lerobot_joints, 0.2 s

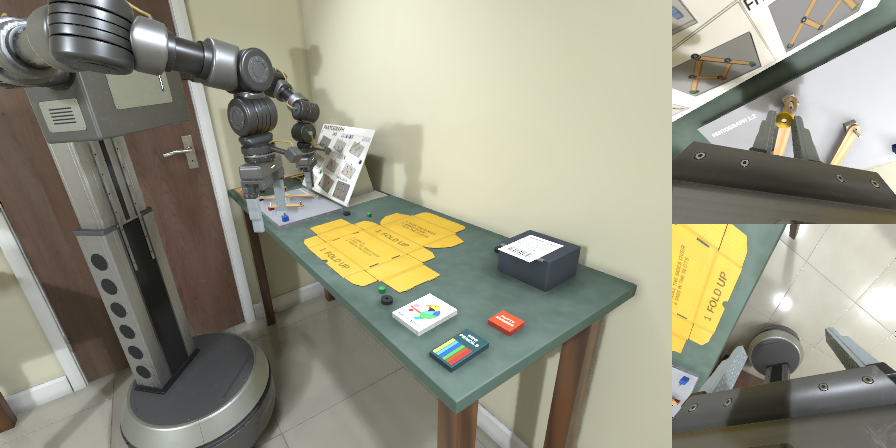R joints 90 26 -107 89 -73 1 154, 553 -212 999, 0 0 -100, 0 -100 0, 110. L joints 65 61 -98 99 -62 -17 -52, 416 438 869, 0 0 -100, 5 -100 0, 23. Torso joints 873. Base. Camera 890 -866 1261, -26 89 -38, 97 24 -10
{"right_j1.pos": 90.5, "right_j2.pos": 25.5, "right_j3.pos": -107.1, "right_j4.pos": 89.2, "right_j5.pos": -73.2, "right_j6.pos": 0.7, "right_j7.pos": 153.7, "right_grip.pos": 100, "left_j1.pos": 64.9, "left_j2.pos": 60.6, "left_j3.pos": -97.6, "left_j4.pos": 99.1, "left_j5.pos": -62.2, "left_j6.pos": -16.5, "left_j7.pos": -51.9, "left_grip.pos": 21, "t1.pos": 873.4, "forward.pos": 0.0, "left.pos": 0.0, "turn_left.pos": 0.0}

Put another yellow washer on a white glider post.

{"right_j1.pos": 90.5, "right_j2.pos": 25.5, "right_j3.pos": -107.0, "right_j4.pos": 89.2, "right_j5.pos": -73.2, "right_j6.pos": 0.8, "right_j7.pos": 153.7, "right_grip.pos": 100, "left_j1.pos": 66.8, "left_j2.pos": 59.1, "left_j3.pos": -99.9, "left_j4.pos": 98.4, "left_j5.pos": -61.8, "left_j6.pos": -15.9, "left_j7.pos": -49.2, "left_grip.pos": 0, "t1.pos": 872.8, "forward.pos": 0.0, "left.pos": 0.0, "turn_left.pos": 0.0}
